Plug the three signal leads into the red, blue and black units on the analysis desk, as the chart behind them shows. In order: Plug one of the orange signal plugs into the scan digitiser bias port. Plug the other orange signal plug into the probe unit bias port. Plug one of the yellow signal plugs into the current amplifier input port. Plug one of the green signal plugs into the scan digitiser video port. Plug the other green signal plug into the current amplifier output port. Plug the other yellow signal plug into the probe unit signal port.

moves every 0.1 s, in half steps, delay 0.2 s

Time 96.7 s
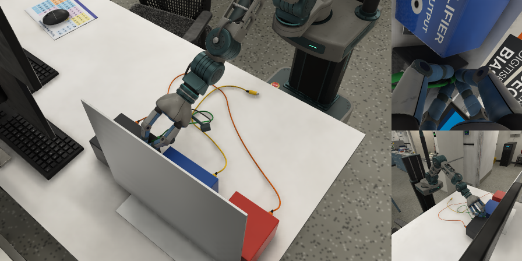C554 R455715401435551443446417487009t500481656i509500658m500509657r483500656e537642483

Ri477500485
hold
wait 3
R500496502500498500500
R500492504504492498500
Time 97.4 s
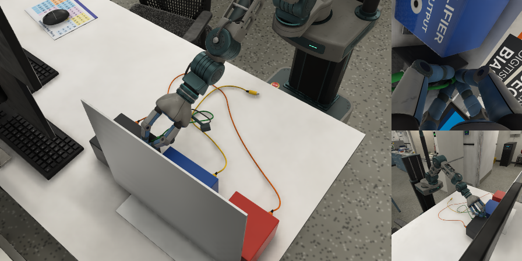C554 R455715401435551443446417487008t500482656i509500658m500509657r484500656e537642483

R503486512506486497500
R509480527505484492500t500516492i474500482m500475483r524500486
R521482550501488488500t500518490i471500479m500472480r526500483
R538490574494498481500t500519489i468500476m500469477r529500481
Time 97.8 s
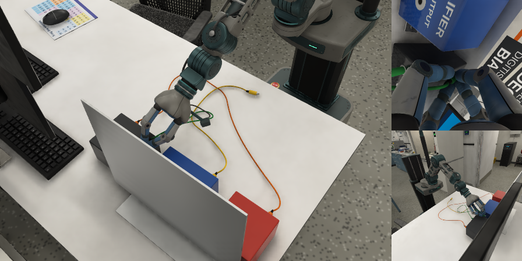C554 R456713404441554440446418480008t500482656i509500658m500509657r484500656e536638488

R554502574488508477500
R565514555485512472500
R568526525483512470500
R570536503483514468500
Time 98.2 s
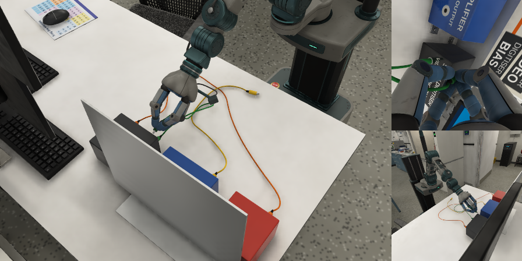C554 R464712417447557438435425486008t500482656i509500657m500509657r484500656e538631497

R572546484481516472500
R570556469480518482500
R557562460481516492500
R539560454484514502500
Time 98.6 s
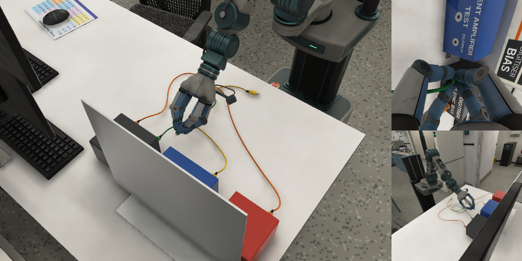C554 R480722416451558435420440506008t500482656i509500657m500509657r484500656e544630495

R515544457489510507500
R494520463
R486504478
R491500491
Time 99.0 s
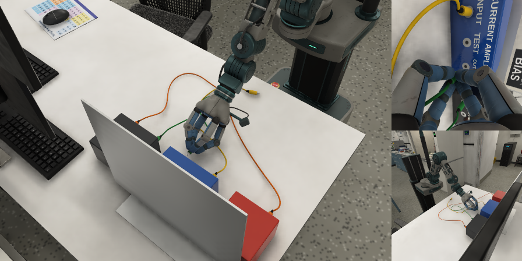C554 R485731407446552434422440516008t500482656i509500657m500509657r484500656e545636483

Rt500517491i472500480m500473481r526500484
Rt500513494i477500485m500478486r520500489
hold
R500498500498500500500
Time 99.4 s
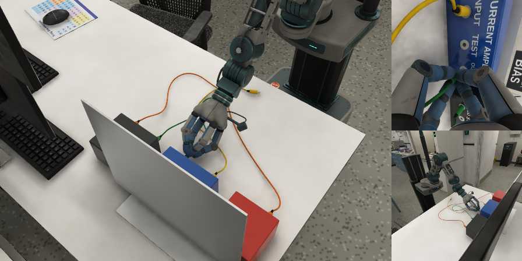C554 R483731405446552434422439516008t500482656i509500658m500509657r484500656e545638481

R498500498493500505500r521500488
R496502498489498509500
R494502495491498509500
R492498495493500505500
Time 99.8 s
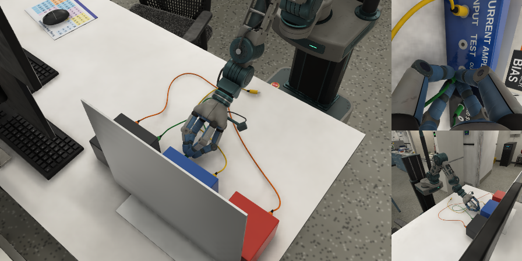C554 R483731405445549432424438518008t500482656i509500658m500509657r483500656e544638481

R495498493
R493500491
R491500489
R491500491
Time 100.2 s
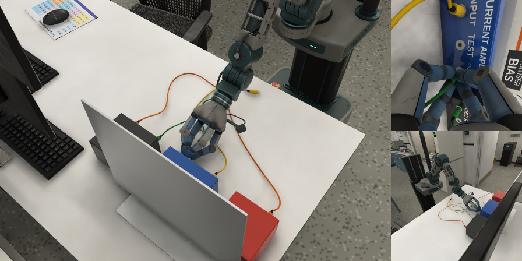C554 R482731404444544430425436520008t500482656i509500658m500509657r483500656e543641480

R493500491
R491500489t500516492i474500482m500475483r524500486
R489500487t500518490i471500479m500472480r526500483
R488500485t500520489i469500476m500470477r529500481
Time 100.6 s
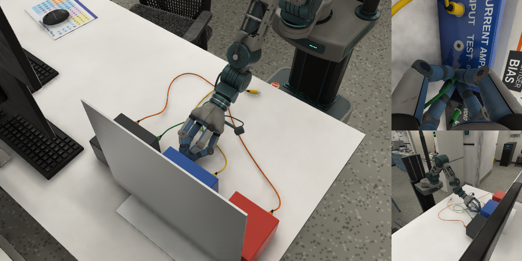C554 R481731402444545430425437520008t500482656i509500657m500509657r483500656e542642479

R486498484t500519489i469500477
R486500482
Rm500470478
hold
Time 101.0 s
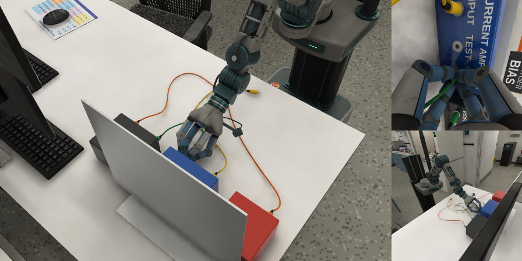C554 R479731401444545431425437520007t500482656i509500657m500508657r484500656e541643478

R497498494
R500498498
R500498498
R500498498
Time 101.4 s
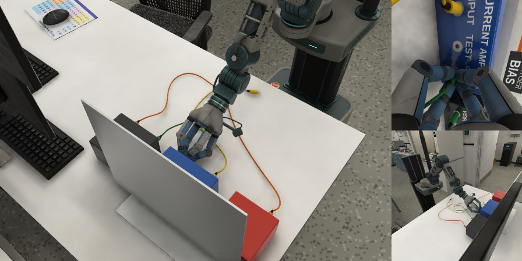C554 R479731401444545430425437520007t500482656i509500657m500508657r484500656e542642478

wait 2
R500500498t500510495i483500490m500484490r515500492
R500500500t500499500i499500500m500499500r499500500
Rt500498500i502500500m500502500r498500500
Rt500496500i504500500m500504500r496500500
hold
R502500502i502500499
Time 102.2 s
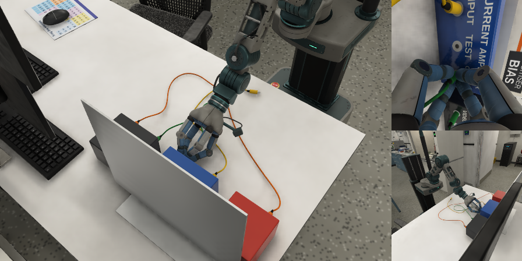C554 R480731401443544430425436520012t500480656i511500658m500511658r481500657e542642478

R513496513t500501500
R523490527t500503500i509500500m500508500r501500500
R534470540t500502501r500500501
R539452548500498500500t500500501
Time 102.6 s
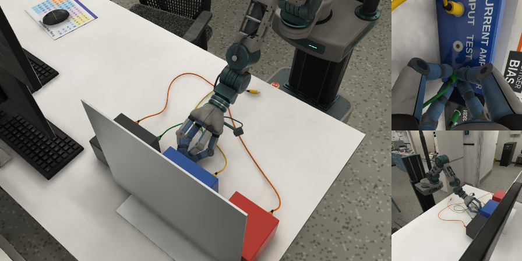C554 R481730403444544430425437520016t500478656i513500657m500513657r479500656e543640480

R540446555504486502500t500499501m500504500r499500501
R540454559508474503500
R532472556510466503500
R527486547510462503500
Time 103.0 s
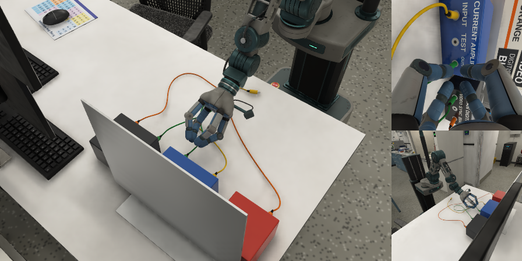C554 R490721414447545428425435514023t500479657i522500658m500521657r479500657e547629494

R522496541510460503500
R520500538510460501500
R518500536510460501500
R518500536510460503500
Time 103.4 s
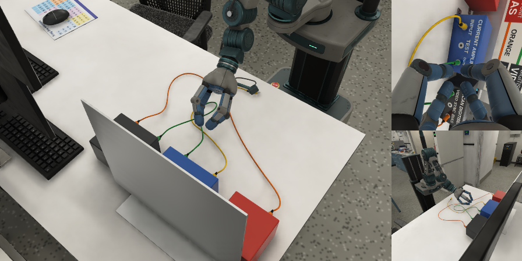C554 R496719423466549420426433490024t500479657i522500658m500522657r479500657e539627509

R518502536510460503500
R518504534512460503500
R518504534512460503500
R518504534510460503500
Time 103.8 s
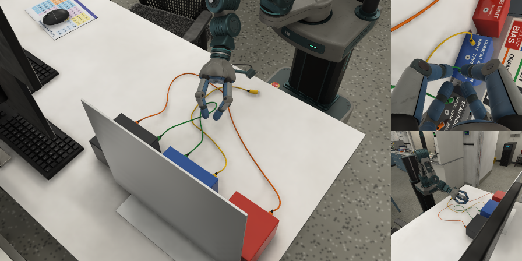C554 R500719430485554417432433469024t500479657i522500658m500522657r479500657e533627517

R516504534510460503500
R516504534512460503500
R518502534512460501500
R518502534512460501500
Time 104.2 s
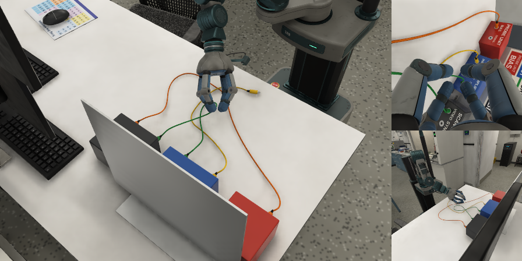C554 R504720438508561421448435444024t500479657i522500658m500522657r479500657e527628524

R516504534510460503500
R517504532510460503500
R519504532512462503500
R519504532512462503500
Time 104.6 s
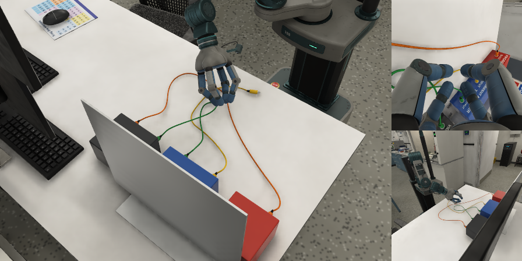C554 R508721445526567430466439429024t500479657i522500658m500522657r479500657e523630526

R519504532512462503500
R517504532510462503500
R519504530510462503500
R521504530512462503500
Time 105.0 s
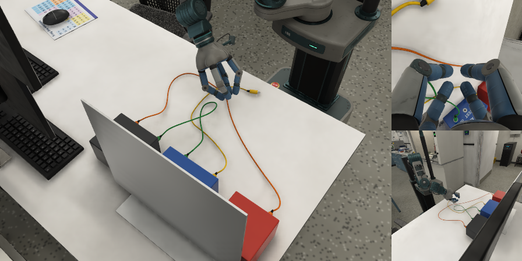C554 R513722453543573447492445417024t500479657i522500658m500522657r479500657e520632525

R521504530512462503500
R521504530512462503500
R519504530510464503500
R517504526510468503500
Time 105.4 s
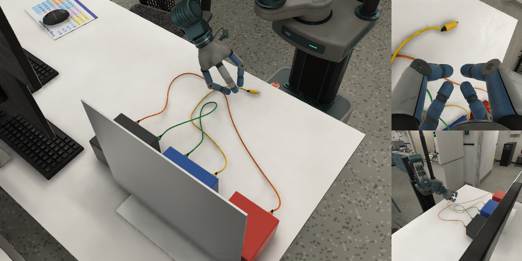C554 R517723461553578466517452414024t500479657i522500658m500522657r479500657e518634522

R514502522508472501500
R512502515506478501500
hold
R504500502502496500500
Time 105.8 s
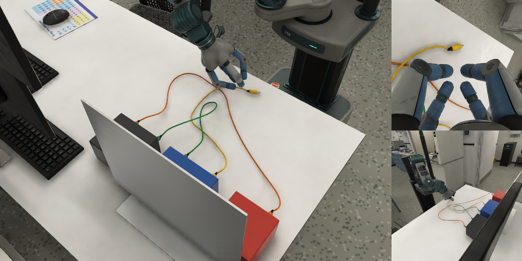C554 R521723466557580482535457417024t500479657i522500658m500522657r479500657e518635520

hold
R500500500
hold
R508506503498502496500
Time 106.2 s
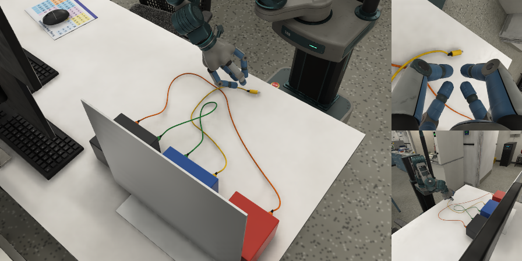C554 R521723467557581487540458418024t500479657i522500658m500522657r479500657e518636519

R522516504498500486500
R535526508494500477500
R544532507493500471500
R543538509493500471500
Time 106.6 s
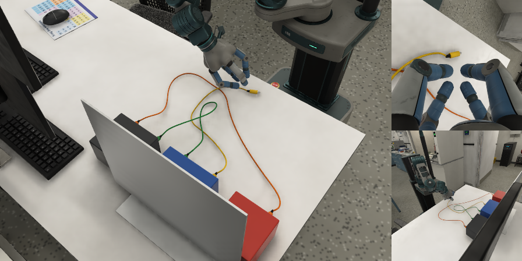C554 R525725468563577486537455419024t500479657i522500658m500522657r479500657e515638518

R535544508494500477500
R523542507496500485500
R512534503
R504524500500500498500
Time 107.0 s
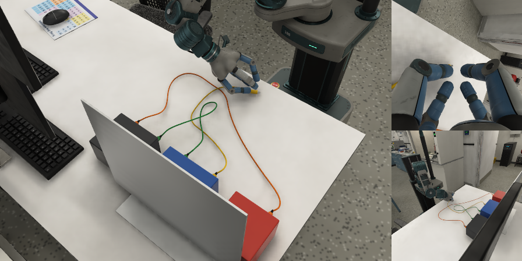C554 R533734469576563482527445421024t500479657i522500658m500522657r479500657e508646516

hold
Rt500498501r498500501
hold
Rt500497501r497500501
